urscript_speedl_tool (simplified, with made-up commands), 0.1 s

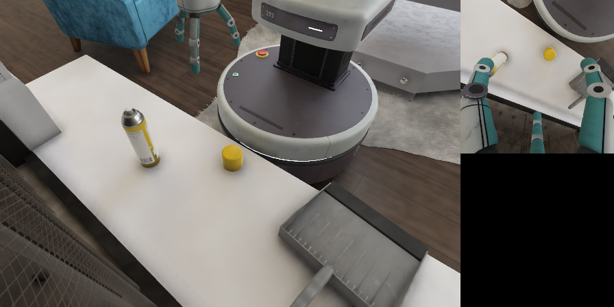R -63 274 498, -1 100 1, 77 2 -64, 119, tips 0 -69 123, 59 34 123, -59 34 123. Camera 597, -3 77 63, 100 4 0

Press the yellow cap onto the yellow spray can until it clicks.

speedl(in_tool([0.002, 0.012, 0.002, 0.00, 0.01, 0.00]), a=5)
rq_move(0)
set_thumb([0.000, 0.010, 0.000])
set_index([-0.010, 0.000, 0.000])
set_middle([0.010, 0.000, 0.000])
